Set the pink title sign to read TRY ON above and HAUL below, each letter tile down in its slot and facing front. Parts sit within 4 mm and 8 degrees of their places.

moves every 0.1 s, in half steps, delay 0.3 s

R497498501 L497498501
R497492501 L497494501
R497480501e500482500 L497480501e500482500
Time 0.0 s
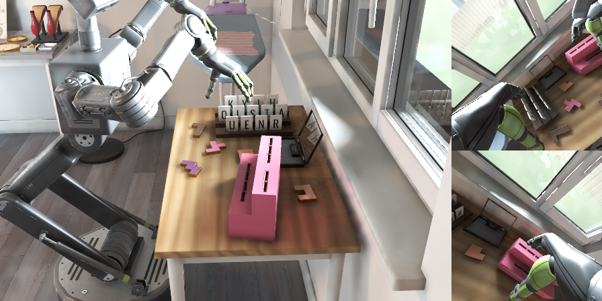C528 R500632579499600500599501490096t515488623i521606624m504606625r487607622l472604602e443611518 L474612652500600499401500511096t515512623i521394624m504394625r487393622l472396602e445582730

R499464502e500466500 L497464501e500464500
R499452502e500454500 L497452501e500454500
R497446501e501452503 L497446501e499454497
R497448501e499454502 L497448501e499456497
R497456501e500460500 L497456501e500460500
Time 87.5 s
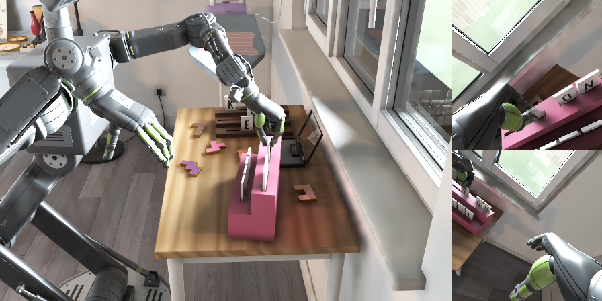C528 R456611453499600500599501490096t515488623i521606624m504606625r487607622l472604602e379607426 L527653543499600501401499511000t515461625i516444625m506456571r490459562l479461556e481594620

Lt500504500i499496500
hold
Lt501504500i500498500m500500501r500500501l500500501
Lm500500502r500500502l500500502
L498486503t500506500i499495500m500500502
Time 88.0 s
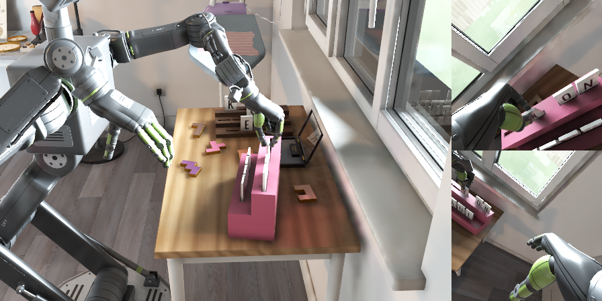C528 R456611453499600500599501490096t515488623i521606624m504606625r487607622l472604602e379607426 L527653544499600501401499511000t515464625i516442625m506456571r490459562l479461556e481594620

L498468503t500505499m500500502r500500502l500500502
L501450520e493470510
L505438549i500498500m500500501
L510454584500494500500
L515488609500484500500r500501501
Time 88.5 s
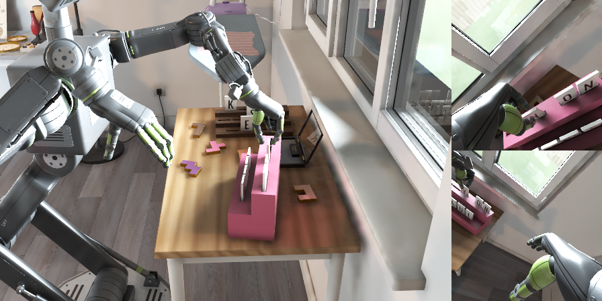C528 R456611453499600500599501490096t515488623i521606624m504606625r487607622l472604602e379607426 L527650544499600501401499511009t515470625i515437625m506456573r490459565l478461559e480593620

L518514619500468500500e483504571
L519528622500450500500e484506555
L518532619500436500500e488512543
L517534618501428498500e491514530
L517534621503424499500e494514523
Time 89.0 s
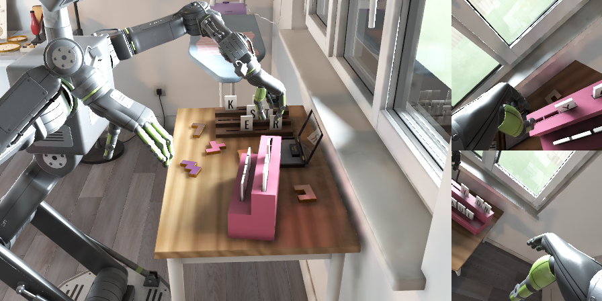C528 R456610453499600500599501490096t515488623i521606624m504606625r487607622l472604602e379607426 L530643566499600501400499498011t515472624i515435625m506456574r490460566l478461559e476589637

L519534622503422499500e495520521
L517534621501422498500e497520515
L518536619501422498500e499524512
L518534619500424500500e503528507
L517534618500424500500e503526502
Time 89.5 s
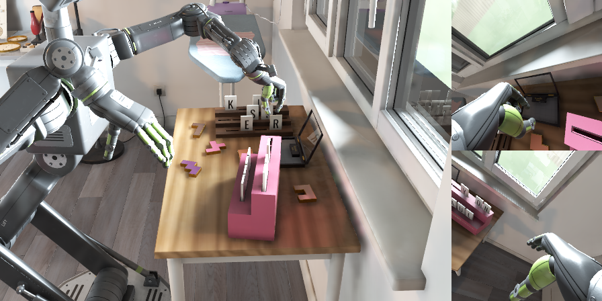C528 R456610453499600500599501490096t515488623i521606624m504606625r487607622l472604602e379607426 L535652598499600501423500437011t515472624i515435625m506456574r490460566l478461559e473593646

L515538619501430498500e504528501
L517536618501442498500
L517538613500460500500
L516542601500478500500
L510540577501490498500
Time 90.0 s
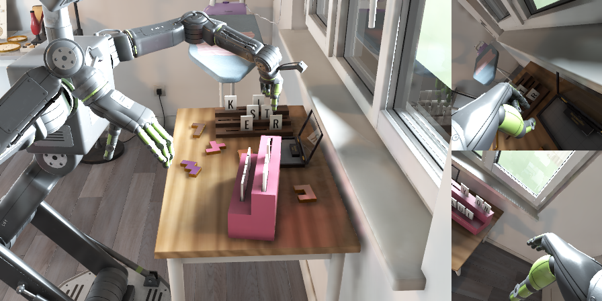C528 R456611453499600500599501490096t515488623i521606624m504606625r487607622l472604602e379607426 L540663631500600500483500402011t515472624i515435625m506456574r490460566l478461559e473600649

L506534548
L503522524
L500510507
hold
hold
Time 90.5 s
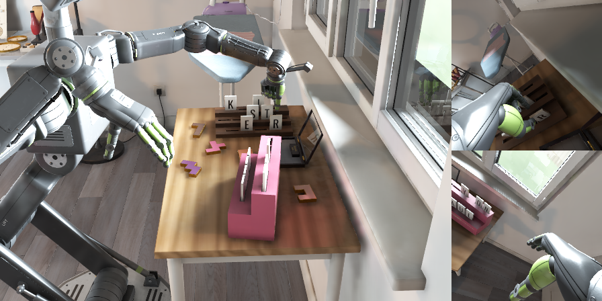C528 R456610453499600500599501490096t515488623i521606624m504606625r487607622l472604602e379607426 L544673654500600500504500400011t515472624i515435625m506456574r490460566l478461559e473608651

L499498502
L499504502t500496500i500505500
L497516501502500501500
L497526501i501505500
L499532502t500497500i501505500
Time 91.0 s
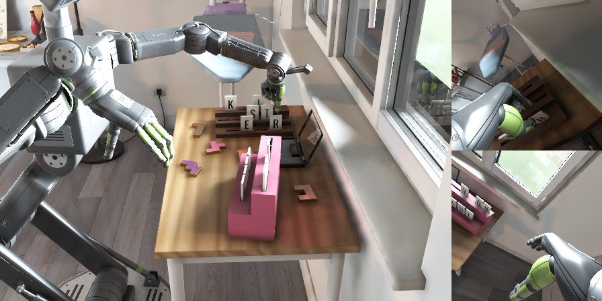C528 R456610453499600500599501490096t515488623i521606624m504606625r487607622l472604602e379607426 L544675655500600500504500400011t515472624i515436625m506456574r490460566l478461559e473609651

L500530500t500497500i501505500e505508489
L498524499t500497500i500505500e504506491
L500512500t499497501i500505500
L498504503t499497500i500505499
Li501503499
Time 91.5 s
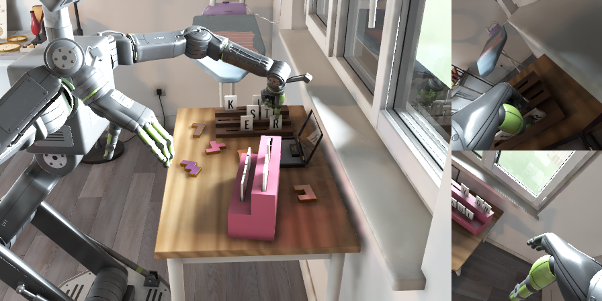C528 R456611453499600500599501490096t515488623i521606624m504606625r487607622l472604602e379607426 L544683655500600501503501400001t515466624i516444626m506456574r490460566l478461559e474612649

Lt501497499i501504499m500500499r500499499l501500499
Lm500500498r500499498
Lm500500497r500500497l500500498
Lr500500498l500500498
L499488502
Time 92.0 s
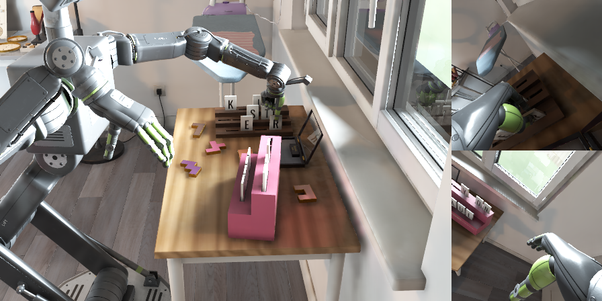C528 R456610453499600500599501490096t515488623i521606624m504606625r487607622l472604602e379607426 L544684655500600501503501400000t515465625i517446626m506456574r490460566l479461559e474613648

L499470502
L497446491
L494426474
L489420449500506500500
L484432421500516500500
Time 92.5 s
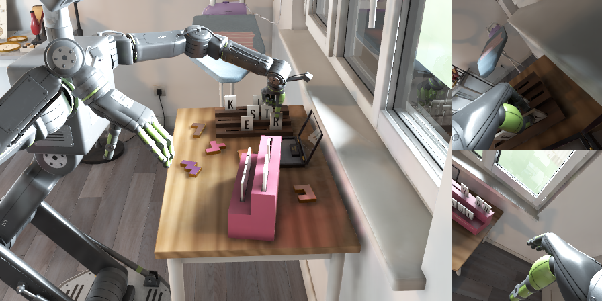C528 R456611453499600500599501490096t515488623i521606624m504606625r487607622l472604602e379607426 L544680655500600501504501400000t515465625i517447626m506456571r491460563l479461557e474611649

L483446401500532500500e498462496
L483456394500550500500e498460496
L481460390500564500500
L481460390500572500500
L481462393500576500500
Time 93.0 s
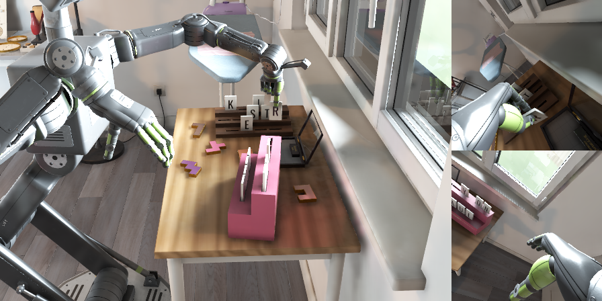C528 R456611453499600500599501490096t515488623i521606624m504606625r487607622l472604602e379607426 L541662636500600501486501401000t515465625i517447626m506456571r491460563l479461557e473601650

L479462392500578500500e497476498
L479460392498578499500e498472492
L482460391497576501500
L481462393499576502500
L481462393500576500500
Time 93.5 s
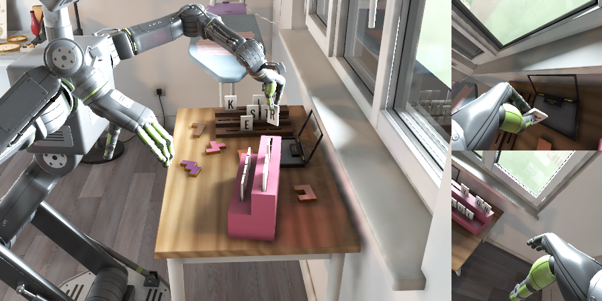C528 R456610453499600500599501490096t515488623i521606624m504606625r487607622l472604602e379607426 L537652605501600502426502433000t515465625i517447626m506456571r491460563l479461557e472594650

L479462392498570499500e508484474
L479462392497558501500e513482460
L482476398499540502500e516488448
L484500409500522500500
L487518433498510499500
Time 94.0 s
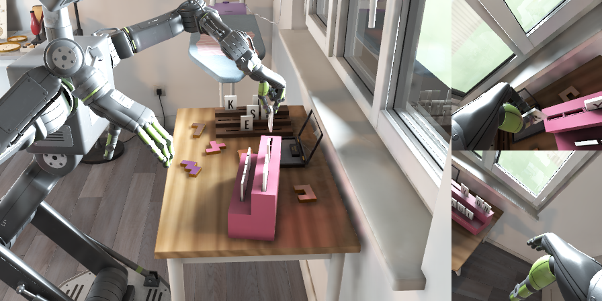C528 R456610453499600500599501490096t515488623i521606624m504606625r487607622l472604602e379607426 L532642575502600501400502495000t515465625i517447626m506456571r491460563l479461557e473589645

L493528468
L497526493
L499512502
L498502503
hold
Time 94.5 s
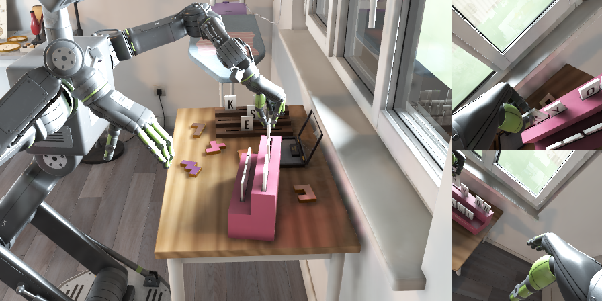C528 R456611453499600500599501490096t515488623i521606624m504606625r487607622l472604602e379607426 L529645556502600501401502511000t515465625i517447626m506456571r491460563l479461557e477589632

hold
L499500502499500497500
L502502501500498493500
L502504501502498494500
L499506502
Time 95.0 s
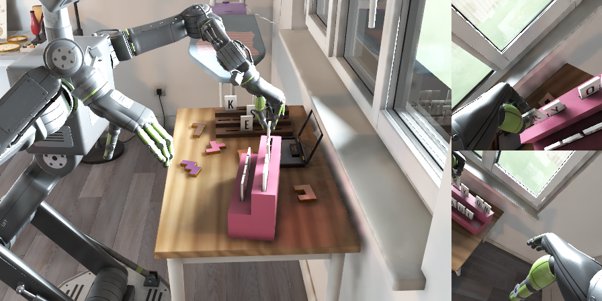C528 R456611453499600500599501490096t515488623i521606624m504606625r487607622l472604602e379607426 L529646556502600500401502510000t515465625i517447626m506456571r491460563l479461557e478590632

L498508503
L498510503
L499508502
L499508502
L499508502
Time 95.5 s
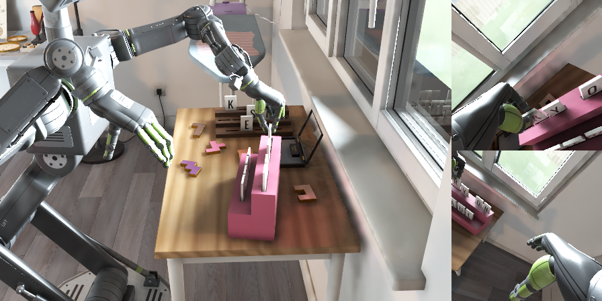C528 R456611453499600500599501490096t515488623i521606624m504606625r487607622l472604602e379607426 L530648556505600501401505510000t515465625i517447626m506456571r491460563l479461557e478591632

L496508502
L496508502
L498510503
hold
L499500502
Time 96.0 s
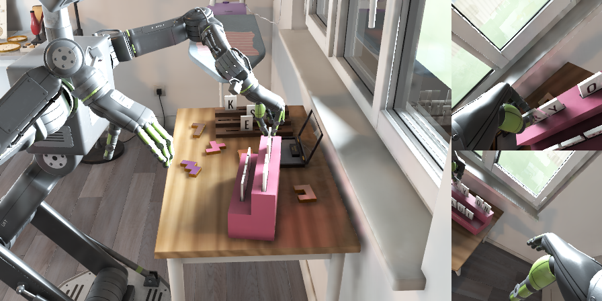C528 R456611453499600500599501490096t515488623i521606624m504606625r487607622l472604602e379607426 L530651556505600501401505510000t515465625i517447626m506456571r491460563l479461557e478593632

L499498502
hold
hold
Lt501498499i500501499
L496498502t500499500i500501500e499492497
Lt500502500i500498500
